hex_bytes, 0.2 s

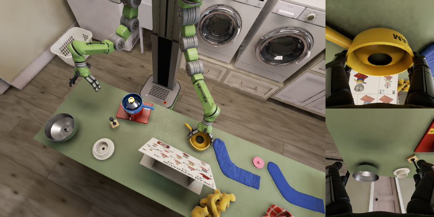R -489 890 572, -9 89 -45, 98 1 -19, 126, tips 19 -90 137, 18 89 137, -18 89 137, -18 -89 137. L 290 1047 271, -10 88 -46, 97 -1 -24, 126, tips 19 77 145, 18 -77 145, -18 -77 145, -18 78 144. Base. Camera 1080, 3 90 43, 100 -3 0

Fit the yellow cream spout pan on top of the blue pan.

80080080080080080000080080080080080080080080080080080080080080080080080080005C8007928298008C283B8008D184380074484B800800800
